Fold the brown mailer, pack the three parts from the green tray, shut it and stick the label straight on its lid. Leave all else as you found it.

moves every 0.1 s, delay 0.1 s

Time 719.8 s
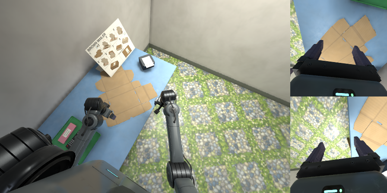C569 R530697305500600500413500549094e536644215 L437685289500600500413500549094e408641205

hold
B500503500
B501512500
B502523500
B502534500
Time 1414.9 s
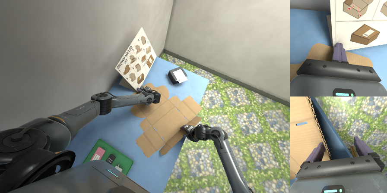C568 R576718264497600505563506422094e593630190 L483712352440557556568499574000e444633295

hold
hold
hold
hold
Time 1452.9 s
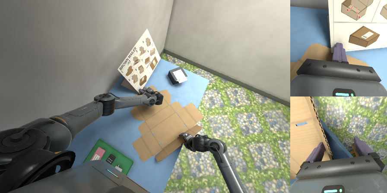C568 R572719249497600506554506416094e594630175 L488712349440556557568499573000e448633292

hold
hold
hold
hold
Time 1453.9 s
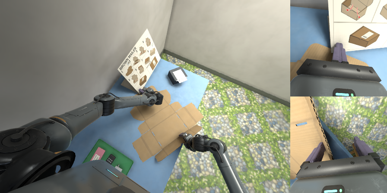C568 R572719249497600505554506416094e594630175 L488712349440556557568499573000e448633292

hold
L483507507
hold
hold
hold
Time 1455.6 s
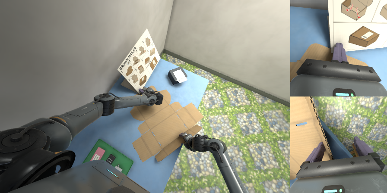C568 R572719249497600505554506416094e594630175 L488712349440556557568499573000e448633292

hold
hold
hold
hold
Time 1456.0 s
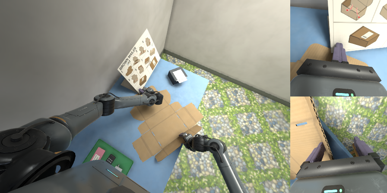C568 R572719249497600506554506416094e594630175 L488712349440556557568499573000e448633292

hold
hold
hold
hold
hold
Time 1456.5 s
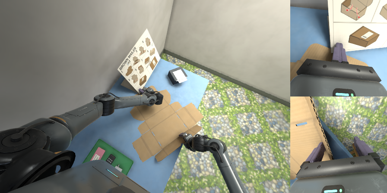C568 R572719249497600506554506416094e594630175 L488712349440556557568499573000e448633292

hold
hold
hold
hold
R509512483
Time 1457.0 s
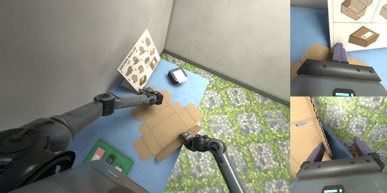C568 R572719249497600506554506416094e594630175 L488712349440556557568499573000e448633292

hold
hold
hold
hold
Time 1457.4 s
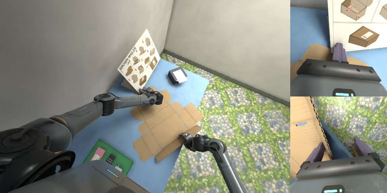C568 R572719249497600506554506416094e594630175 L488712349440556557568499573000e448633292

hold
hold
hold
hold
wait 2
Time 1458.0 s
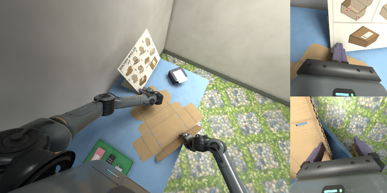C568 R572719249497600505554506416094e594630175 L488712349440556557568499573000e448633292

hold
hold
hold
hold
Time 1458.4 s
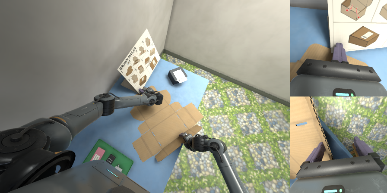C568 R572719249497600505554506416094e594630175 L488711349440556557568499573000e448633292

hold
hold
hold
hold
hold
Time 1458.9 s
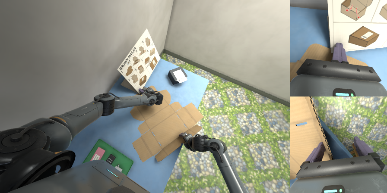C568 R572719249497600505554506416094e594630175 L488711349440556557568499573000e448633292

hold
hold
hold
hold
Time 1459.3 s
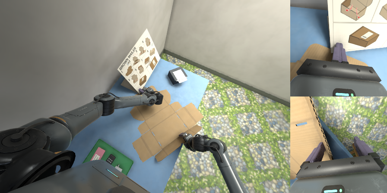C568 R572719249497600505554506416094e594630175 L488711349440556557568499573000e448633292

hold
hold
hold
hold
hold
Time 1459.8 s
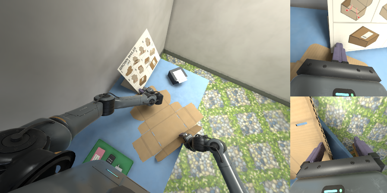C568 R572719249497600505554506416094e594630175 L488712349440556557568499573000e448633292

hold
hold
hold
hold
hold
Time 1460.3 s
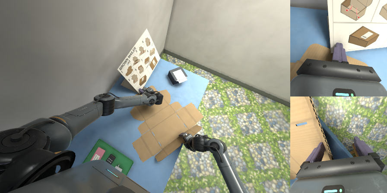C568 R572719249497600505554506416094e594630175 L488711349440556557568499573000e448633292

hold
hold
hold
hold
